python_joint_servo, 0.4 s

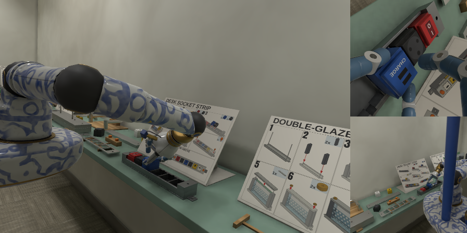R joints 78 87 75 93 -36 77 -41, 443 -90 67, -13 76 -64, 77 48 41, 41, tips 0 -33 146, 18 11 143, -28 17 146. Torso joints 542. Base. Camera 92 -790 338, 53 84 -15, 85 -52 10
arm.servo_j([1.363, 1.526, 1.316, 1.623, -0.632, 1.350, -0.716])
arm.gripper.move(0.041)
arm.move_thumb(0.000, -0.033, 0.146)
arm.move_index(0.018, 0.011, 0.143)
arm.move_middle(-0.028, 0.017, 0.146)
torso.move(0.542)
base.move(0.000, 0.000, 0.000)

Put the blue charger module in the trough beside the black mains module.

arm.servo_j([1.356, 1.543, 1.294, 1.613, -0.644, 1.337, -0.732])
arm.gripper.move(0.026)
arm.move_thumb(0.000, -0.025, 0.144)
arm.move_index(0.018, 0.011, 0.142)
arm.move_middle(-0.019, 0.005, 0.141)
